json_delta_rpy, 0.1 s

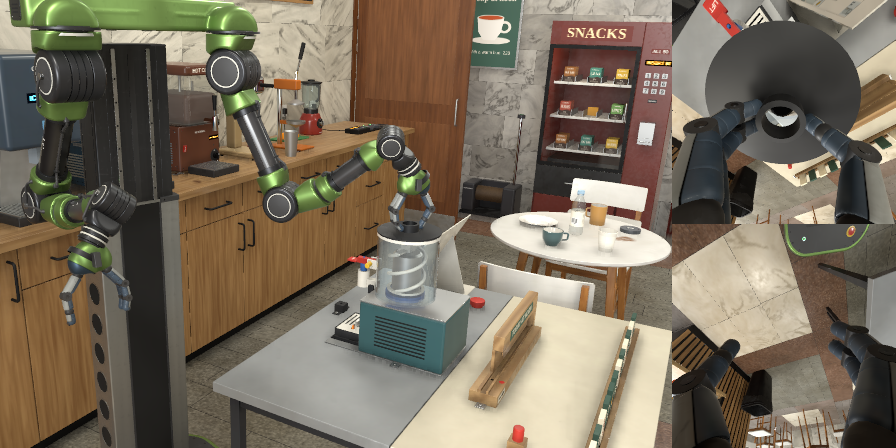R 269 -284 1031, 18 0 -98, 3 100 1, 100, tips 0 -59 145, 12 58 147, -12 58 146. L 492 501 1128, 0 -1 -100, 50 87 -1, 43, tips 0 29 144, 12 -31 146, -12 -31 147. Base. Camera 1527 -826 1623, -68 68 -29, 70 71 3

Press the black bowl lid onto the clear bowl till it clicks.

{"left": {"position": {"x": -0.5, "y": 0.1, "z": -2.3}, "rotation": {"roll": -0.2, "pitch": -0.1, "yaw": 0.3}, "grip": 0.22}}
